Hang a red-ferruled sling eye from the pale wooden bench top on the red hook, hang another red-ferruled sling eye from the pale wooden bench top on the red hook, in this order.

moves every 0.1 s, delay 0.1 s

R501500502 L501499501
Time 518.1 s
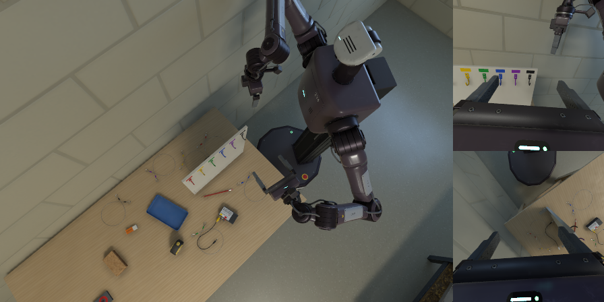C574 R524740383500600500520500402110e543670456 L536739307447514584584496554110e640764267

B499503501
B498509505
R502499500 B496518511
L503500498 B493527516
B491535520
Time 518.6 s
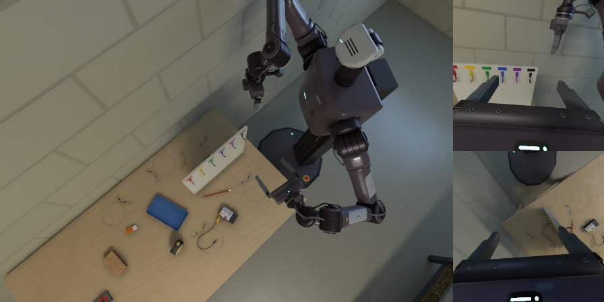C574 R527740375500600500523500403110e544670447 L541739299445515582583496556110e646764261

B489542524
B487547528
B486551530
B486554531
B485555532
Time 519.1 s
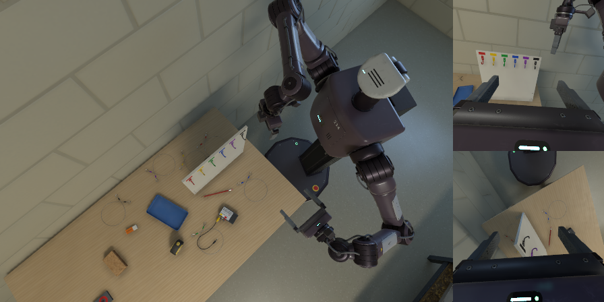C574 R542740340500600500533500406110e551670415 L565739266436514576576496565110e672764241

B485555533
B485554532
B486550529
B488545527
B490540524
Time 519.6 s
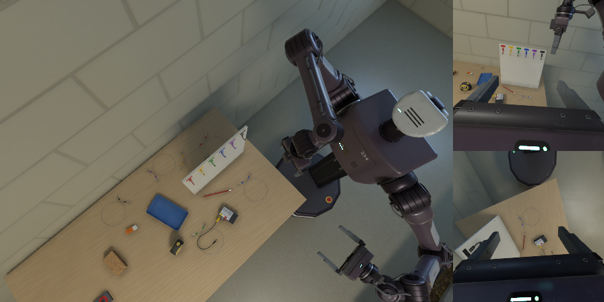C574 R562739304500600501544501410110e562670380 L594739233428514568568496573110e703764222

B491533519
B493525515
B496517510
B498508505
hold
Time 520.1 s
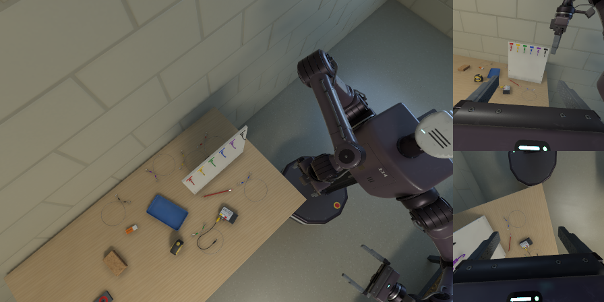C574 R572739290500600501549501413110e567671366 L607739221424514564564496577110e717764215

hold
hold
hold
hold
hold
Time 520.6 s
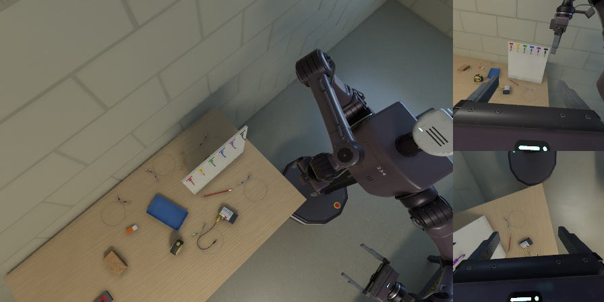C574 R572740291500600500549500413110e567670366 L607739222424514564564496577110e717764215

hold
hold
hold
R501500502500486500482e511491502
R501499501500472500465e521483504
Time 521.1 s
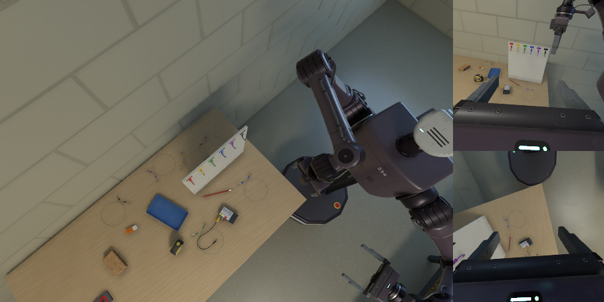C574 R572740291500600500556500417110e569669367 L606739222424514564564496577110e717764215

R501499501500461500500e519485504
R501499502500453500460
R500500502499449500460
R499500502499448500460e510493502
R500499502500448501462
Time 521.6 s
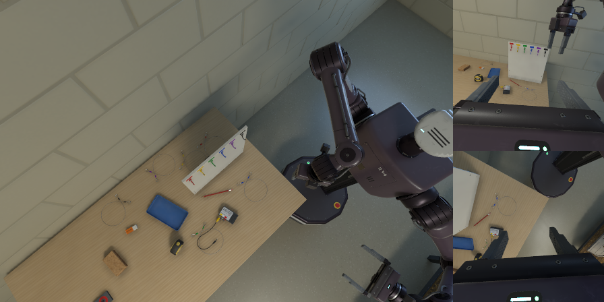C574 R571740291500600500600500491063e577663369 L606739222424514564564496577110e717764215

R502499501500447501460
R501500501500447500473e501499499
R500500502500448500500
R500500502500452500500e497502499
R499499502499459501500
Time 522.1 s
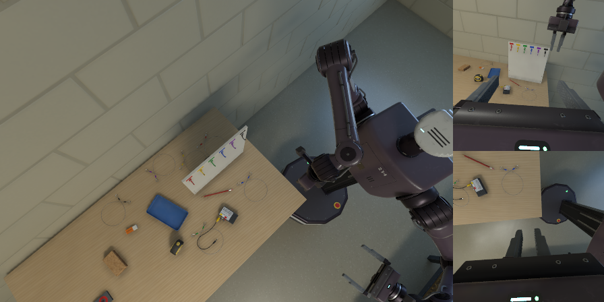C574 R572740291500600500562500578021e579662369 L607739222424514564564496577110e717764215

R495499501498474503500
R490498500497488506500
R485498499494492509500e496504508
R480498498492492511500e491508512
R477498498491492511500e491509515
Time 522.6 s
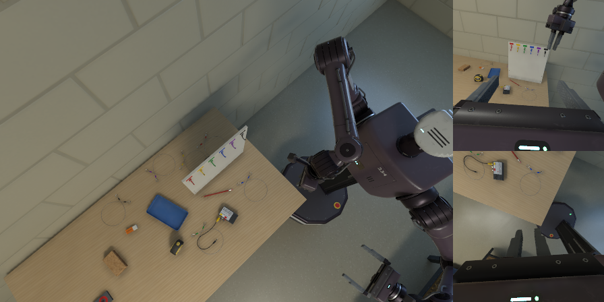C574 R565739290487599491534513593021e577664373 L607739222424514564564496577110e717764215

R477497497490491512500e490511518
R477497497489491512500e487515520
R477497497489492511500e488516521
R478497498489492510500e488519522
R478496500489493510500e487523523
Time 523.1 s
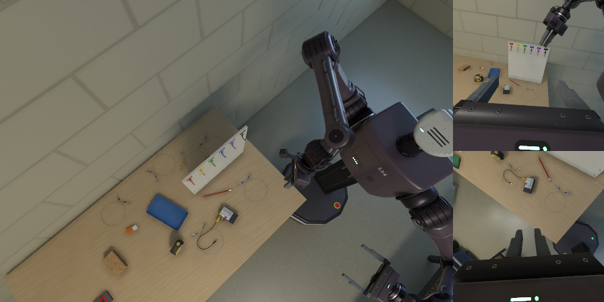C574 R552738288471590468513537592021e571672385 L607739222424514564564496577110e717764215

R476496503490494510500e490523523
R475497507492494510500e494521523
R475497512494494509500e492525523
R474496516496495509500e493527523
R472496521498496510500
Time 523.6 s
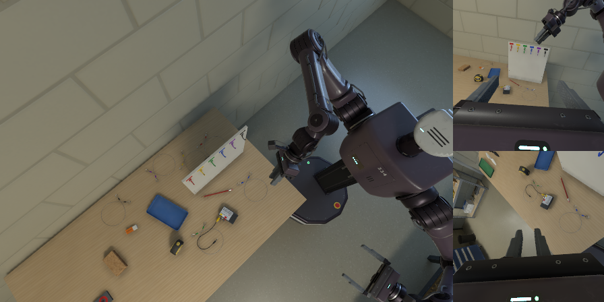C574 R537736292460578453495550587021e567686399 L607739222424514564564496577110e717764215

R471497525500496511500
R470496529502496512500
R469496533504497512500
R468496536505497513500
R468496539505496514500
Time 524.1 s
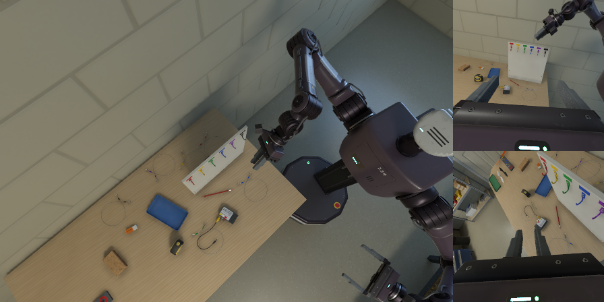C574 R520734308447570453478542588021e570700412 L607739222424514564564496577110e717764215

R468497541505496514500
R468498542506496514500
R468499542507496513500
R469499543507497512500
R470501544507497511500
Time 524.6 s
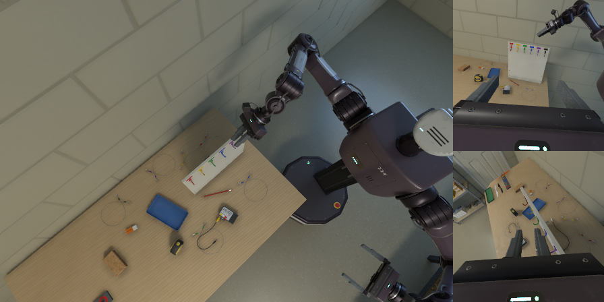C574 R502733332434561456462524589021e577720423 L606739222424514564564496577110e717764215

R471503545508497510500
R472504546509497509500
R474506545509497508500
R477511542508497507500
R480517537507498506500
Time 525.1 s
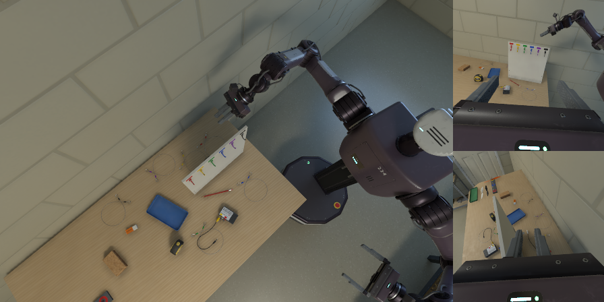C574 R487737356427556461454503589021e585733427 L606739222424514564564496577110e717764215

R484523531506498505500
R487530526505497504500e512518502
R492537519503497502500e515519503
R495543514501498501500e516516503
R499549510500497500500e515514502
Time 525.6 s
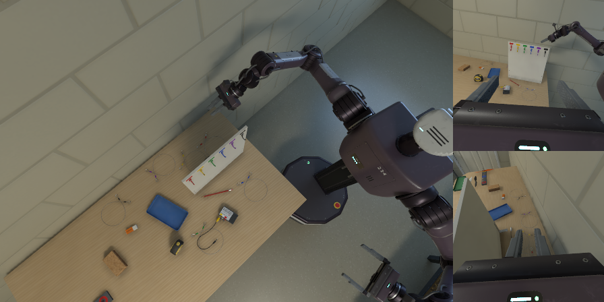C574 R480756370426555461450494586021e593743429 L606739222424514564564496577110e717764215

R501552507499497499500e514514501
R501553505499498499500e512511501
R502553505499497499500e509508500
R502554505499497499500e505499502
R501553505498497499500e498485504
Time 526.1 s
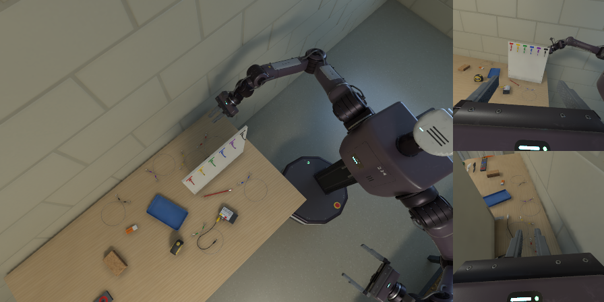C574 R480786373430556456445496583021e599747430 L606739222424514564564496577110e717764215

R502554506499497498500e490477503
R501552506499498499500e482474500
R501548505499498499500e471471495
R502541504499498499500e465469490
R502530502499498499500e468477487
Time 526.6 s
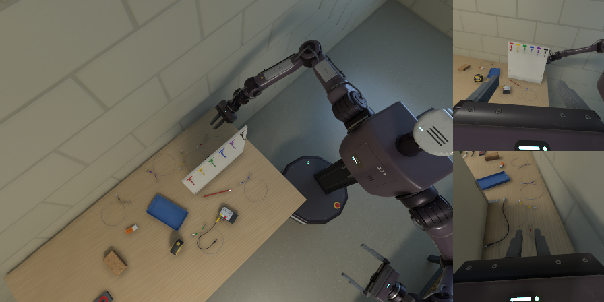C574 R480814376434557452441500581021e587732428 L606739222424514564564496577110e717764215

R502520501
R501508500
hold
hold
hold
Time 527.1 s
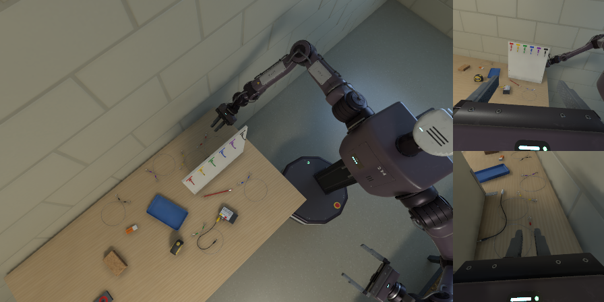C574 R480820376434557451440500580021e581729426 L606739222424514564564496577110e717764215

hold
hold
R501498499
R502497499
R502498500
hold
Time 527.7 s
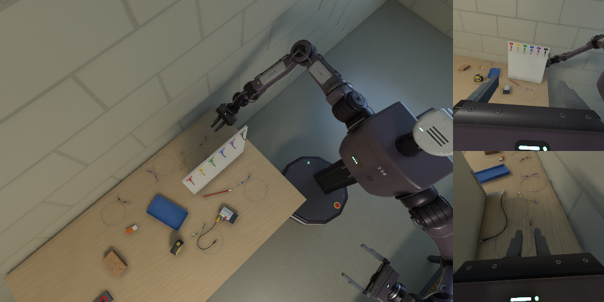C574 R480820376434557451440500580021e582730426 L606739222424514564564496577110e717764215

hold
hold
R494503496500499500500
R486508490500498500500
R479512485500496500500e465499472
R475515482501496501500e465507469
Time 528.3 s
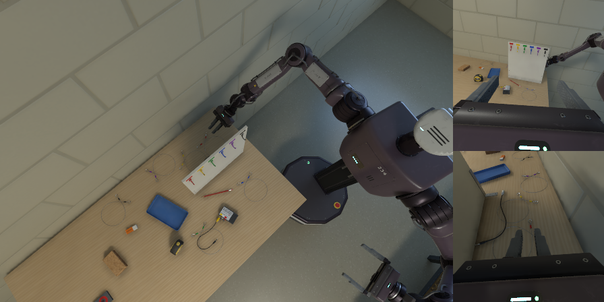C574 R474823372436557449438500578021e571728418 L606739222424514564564496577110e717764215

R477518481500496501500e471516470
R479518483500497500500e477521472
R483519487500498500500e483525475
R486517490500498501500e488525478
R491515494e493521483
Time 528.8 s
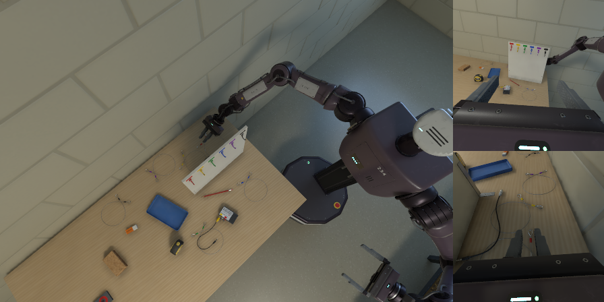C574 R462834364439557445433500574021e559740404 L606739222424514564564496577110e717764215

R495511496e496516488
R498506498
hold
hold
hold
hold
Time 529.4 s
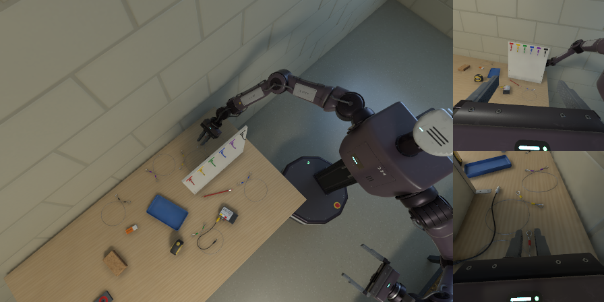C574 R460837362439557445433500574021e558744401 L606739222424514564564496577110e717764215

R501501500
R502504500
R502505500500501500500
R501504501
R501504501500501500500
R501504500500501500500
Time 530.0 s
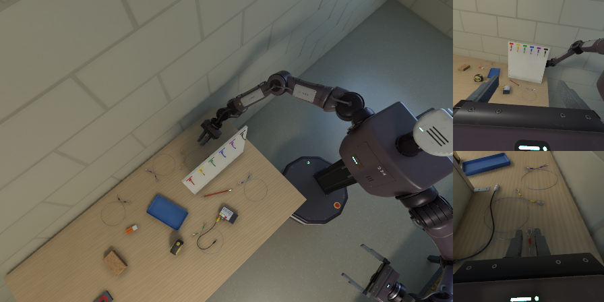C574 R461840363439557446434500575021e558746400 L606739222424514564564496577110e717764215

R501504499500501500500
R502505500
R502505500
R501504500
R501503500
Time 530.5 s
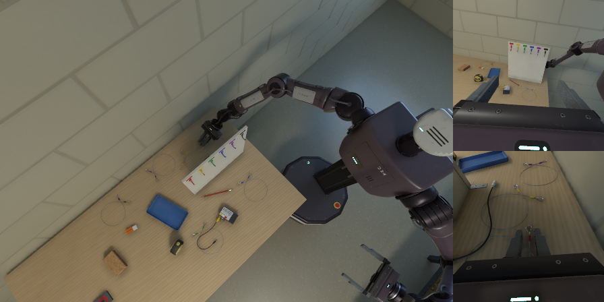C574 R461843362438557446434500575021e558749398 L606739222424514564564496577110e717764215

R501503500
R501502500
R501502500
R501503501
R501505501
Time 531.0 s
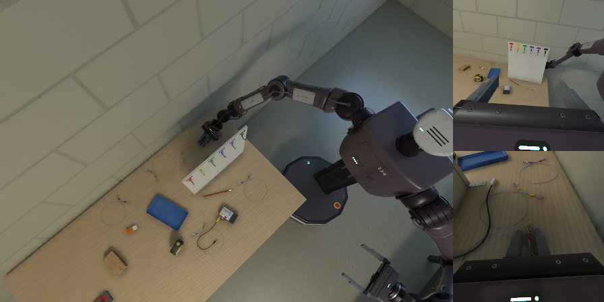C574 R461845362438557446434500575022e558751397 L607739222424514564564496577110e717764215

R500500500500500500500
hold
hold
R501500500
hold
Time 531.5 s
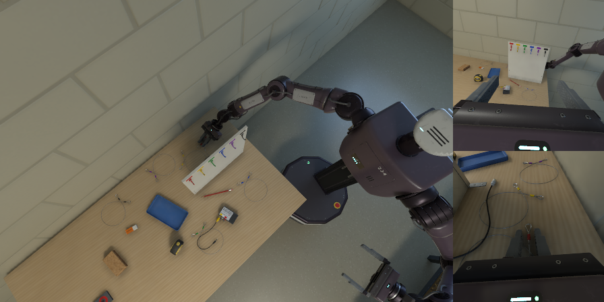C574 R461845363438557446434500575021e558751397 L606739222424514564564496577110e717764215

hold
R501500500501500500478
hold
hold
hold
hold
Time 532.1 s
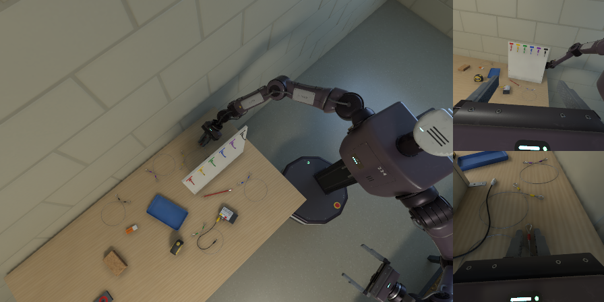C574 R461845362438557446434500575006e558750397 L607739222424514564564496577110e717764215

R500500502500501500500
hold
hold
hold
hold
R503492504
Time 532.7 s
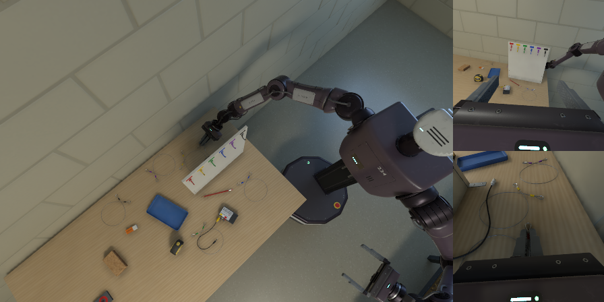C574 R461845362438557446435500576005e558750397 L606739222424514564564496577110e717764215

R505484509
R506479515
R509479520
R509475518
R507471513
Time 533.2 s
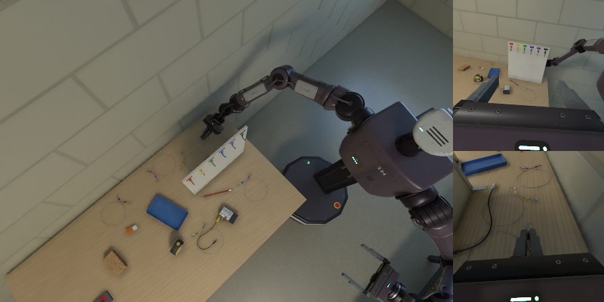C574 R464834371438557447435500576005e562740408 L606739222424514564564496577110e717764215

R504465507
R502460503
R502462502
R502467502
R502475501
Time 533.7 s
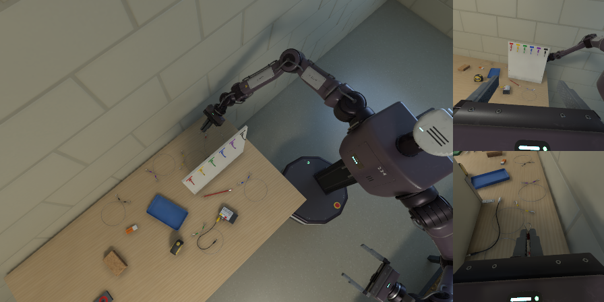C574 R465815373438557447435500576005e571730418 L606739222424514564564496577110e717764215

R501484500
R501492500
hold
R501499500
hold
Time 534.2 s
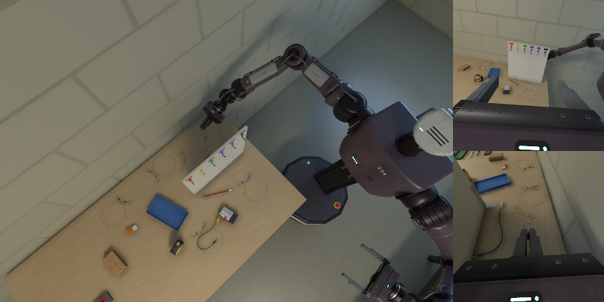C574 R465811373438557447435500576005e573729420 L606739222424514564564496577110e717764215

R501497500
R501489499
R501480498499501501500
R501474497499502501500
R501472496499502501500
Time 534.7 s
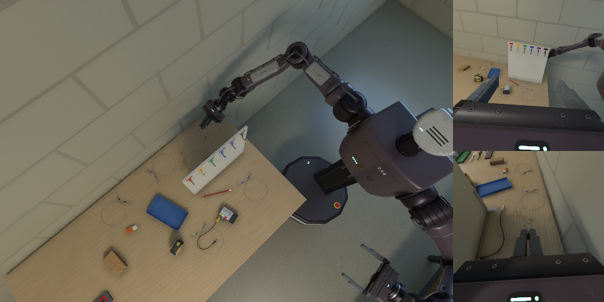C574 R465804373437556447436500577005e576728423 L606739222424514564564496577110e717764215

R500471496499502501500
R500470496499502501500
R499462495499502502500
R499454494499503502500
R500448493498503502500
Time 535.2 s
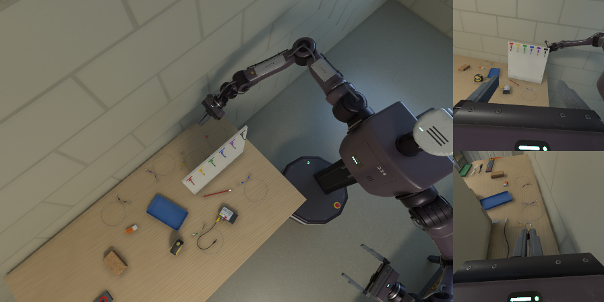C574 R464784370433553449440500580005e582727426 L606739222424514564564496577110e717764215

R500445492498504503500
R499444492498504503500
R499444491498503502500
R499444491498504502500
R499444490498504503500
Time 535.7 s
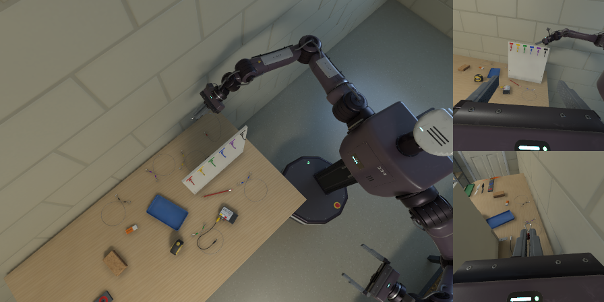C574 R463754366426548452446500584005e584726427 L606739222424514564564496577110e717764215

R499444489498503503500
R499445490499504503500
R498445490499504503500
R498444489498504503500
R498444488498504503500
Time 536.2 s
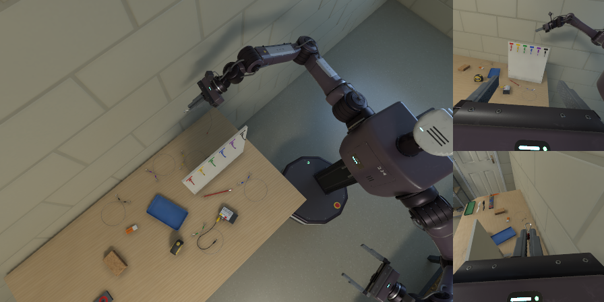C574 R462723360421542456452500588005e578723423 L606739222424514564564496577110e717764215

R498445488498504504500
R499445488498504504500e483482484
R499445488499504503500
R499443489499504504500
R498446487499504504500
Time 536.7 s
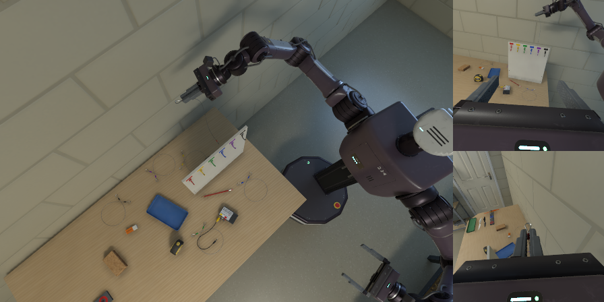C574 R460693353415535461458499591005e567713414 L606739222424514564564496577110e717764215

R498445487498504503500
R498445487498504503500
R499445487499504504500
R499446487499504504500
R499448486499504504500e497466469
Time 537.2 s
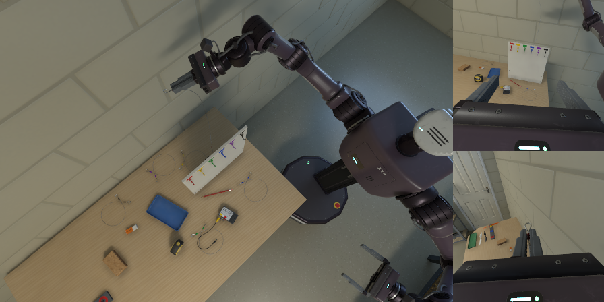C574 R458663346410529466465500594005e560697399 L606739222424514564564496577110e717764215

R499451484499504504500e501465468
R500454482499505504500
R500458479499505503500
R500462476499506503500
R501465474499506503500
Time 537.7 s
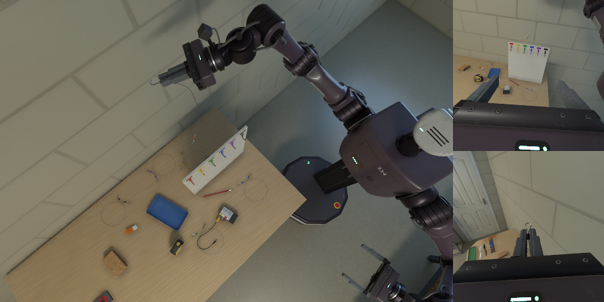C574 R457639335406523474473500596005e562679378 L606739222424514564564496577110e717764215

R502471471499506503500
R503478467499506502500
R503484466500506502500
R504488467500506502500e520489441
R503497466500507501500e516496450
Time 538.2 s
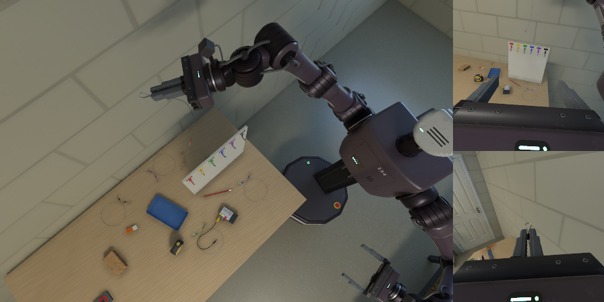C574 R457627316403519484484499599005e571668349 L606739222424514564564496577110e717764215

R502507465500507499500e506505467 L501499502500500500489
R501513467500506498500e494512481
R500519469500506498500e488516486 L500499503500500500478
R500523470500505498500e484519488
R501528471500504497500e482523490 L501499501500500500484
